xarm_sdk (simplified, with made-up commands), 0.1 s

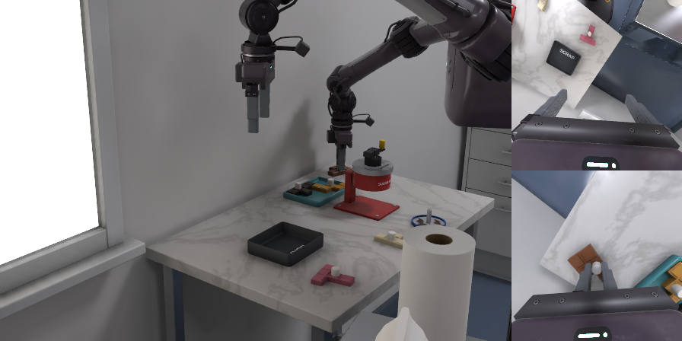R 397 -645 30, 0 0 -100, -26 96 0, 18. L 514 128 378, 0 0 -100, 0 100 0, 110. Base. Camera 255 1477 743, 18 -93 -33, -98 -19 0
right.set_servo_cartesian([397.2, -644.8, 29.8, -179.9, 0.0, -164.8])
right.set_gripper_position(137)
left.set_servo_cartesian([514.1, 127.6, 377.9, 179.9, -0.1, 180.0])
left.set_gripper_position(850)
base.move(0.0, 0.0, 0.0)

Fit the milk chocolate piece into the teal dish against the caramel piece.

right.set_servo_cartesian([396.8, -645.1, 30.1, -179.8, -0.1, -164.7])
right.set_gripper_position(114)
left.set_servo_cartesian([514.2, 127.4, 378.0, 180.0, 0.0, 180.0])
